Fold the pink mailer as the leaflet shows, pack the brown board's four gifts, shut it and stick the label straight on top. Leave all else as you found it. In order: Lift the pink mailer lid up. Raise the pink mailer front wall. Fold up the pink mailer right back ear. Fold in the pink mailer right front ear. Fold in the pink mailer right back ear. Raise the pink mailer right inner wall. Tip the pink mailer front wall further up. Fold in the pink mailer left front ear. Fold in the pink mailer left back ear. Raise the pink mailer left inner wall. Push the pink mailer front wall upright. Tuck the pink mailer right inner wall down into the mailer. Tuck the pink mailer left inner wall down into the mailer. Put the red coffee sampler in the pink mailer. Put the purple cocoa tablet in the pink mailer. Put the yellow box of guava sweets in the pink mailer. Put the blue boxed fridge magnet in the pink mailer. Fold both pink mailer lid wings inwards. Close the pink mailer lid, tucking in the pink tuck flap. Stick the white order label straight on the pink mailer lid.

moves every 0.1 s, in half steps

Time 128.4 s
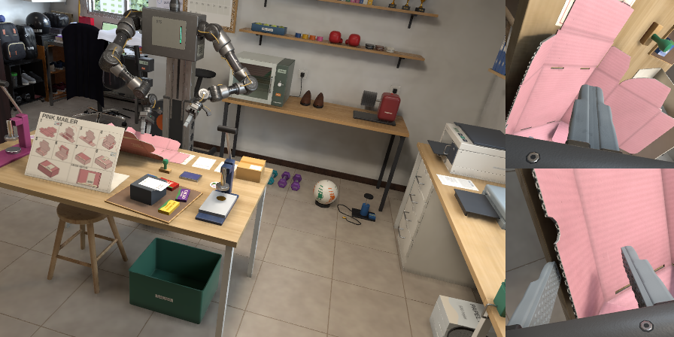C525 R365722785504582444478446419060e306626814 L424697775466572439509438422000e508644848

R496486486506500499475
R496494484510500497500
R496500486515500494469
R497506492521500493500
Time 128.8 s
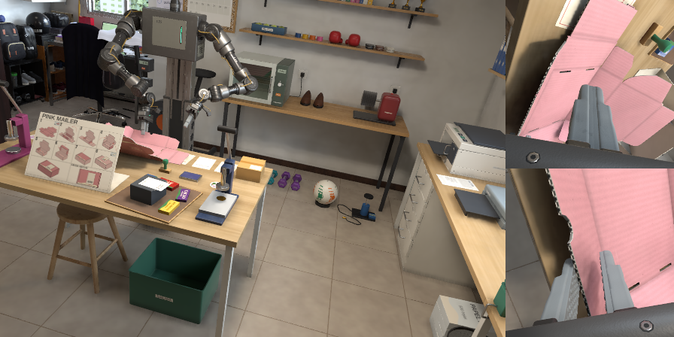C525 R364721782506586449477452415021e304625813 L424697775466572439509438422000e508644848

R500510500525502493479
R500508502518500496500
hold
hold
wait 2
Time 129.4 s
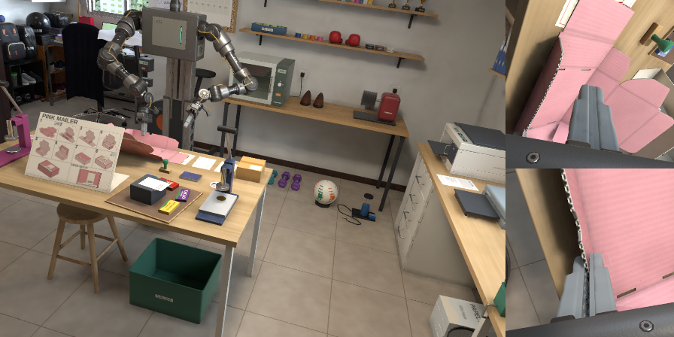C525 R364722782509591459476462411002e303624813 L424697775466572439509438422000e508644848

hold
hold
L502502498
L501502496
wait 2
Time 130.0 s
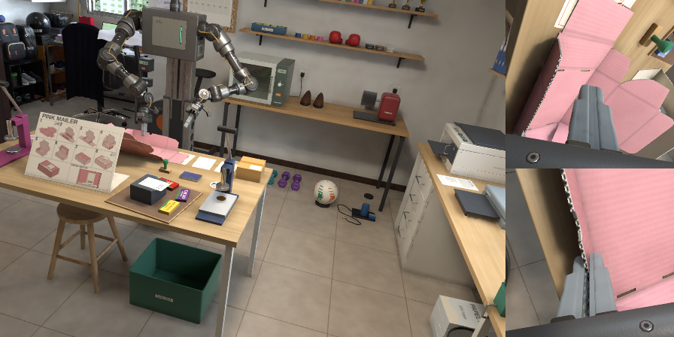C525 R364722782508591459476462411002e303624813 L424698774466572439509438422000e508644848

hold
L484540500517500506500
L467580496536500511500
L459600493549498518500
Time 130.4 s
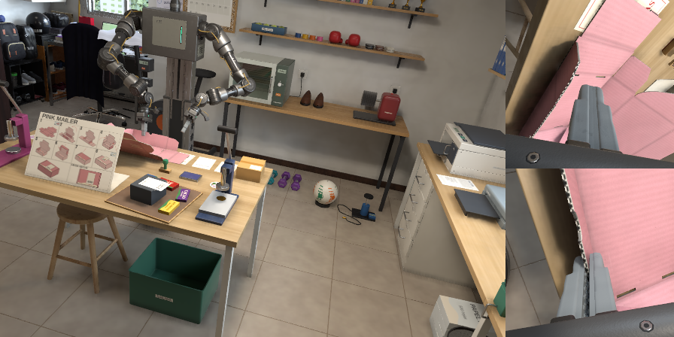C525 R364722782508591459476462411002e303624813 L420708774462578450512451414000e504646844

L461596495555498521500
L466586498558498525500
L471570496553498523500
L481532474534500514500
